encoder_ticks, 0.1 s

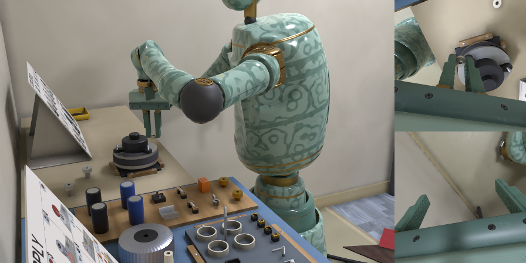R joints 57 22 123 126 83 131 -22, 34 -523 752, -2 -1 -100, 0 100 -1, 110. L joints 94 62 -72 129 138 -126 13, 406 255 945, 0 0 -100, 99 -14 0, 16. Torso joints 237. Base. Camera 267 1376 1328, 1 -95 -32, -100 0 -3
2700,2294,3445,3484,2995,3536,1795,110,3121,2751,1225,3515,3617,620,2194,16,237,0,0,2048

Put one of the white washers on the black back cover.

2700,2295,3445,3484,2994,3536,1794,110,3158,2627,1192,3447,3619,613,2258,0,237,0,0,2048
